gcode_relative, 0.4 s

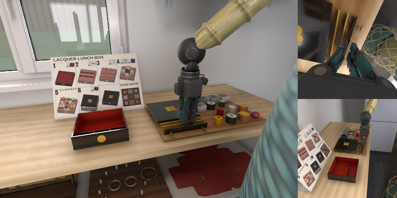R 556 38 70, 0 0 -100, -99 -15 0, 11. Base. Camera 29 233 356, 93 -10 -36, -11 -99 -3

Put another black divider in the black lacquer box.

G91 G1 X-1.0 Y-0.5 Z-17.2
